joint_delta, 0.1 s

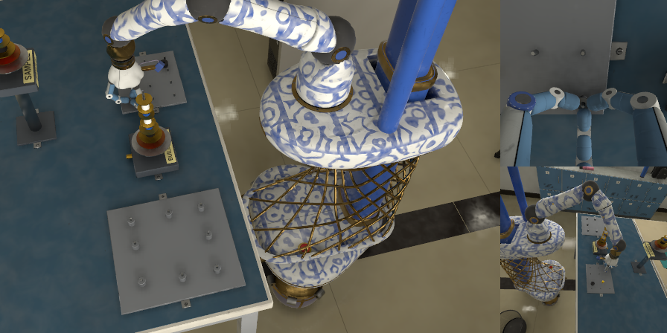R joints -5 54 -35 91 40 47 -107, 547 -165 816, 1 0 -100, 49 87 0, 10, tips 0 -14 132, 11 7 132, -10 6 132. Torso joints 531. Base. Camera 531 942 2028, -17 -55 -82, -97 25 3

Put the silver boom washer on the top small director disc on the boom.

R498493497501496505503490t500502499i499499499m502497498
